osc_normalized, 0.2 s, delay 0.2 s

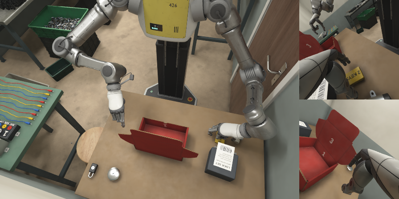R 594 -89 1014, 23 9 -97, 90 37 25, 40, tips 12 12 134, 16 89 135, 7 47 80, -11 44 71. L 503 391 889, -1 -1 -100, 3 100 -1, 89, tips 10 2 134, 26 -103 136, 7 -104 135, -11 -43 71. Base. Camera 925 203 1808, -49 -21 -84, -28 96 -7

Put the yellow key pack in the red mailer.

[0.000, 0.000, 0.000, 0.000, 0.000, 0.000, 0.22, 0.000, 0.000, 0.000, 0.000, 0.000, 0.000, 0.000, 0.000, 0.000, 0.000, 0.000, 0.000, 0.001, -0.002, -0.046, 0.000, 0.000, 0.000, -0.50, 0.002, -0.008, 0.000, 0.000, 0.027, 0.000, 0.000, 0.019, 0.003, 0.000, 0.000, 0.000, 0.000, 0.000, 0.000]
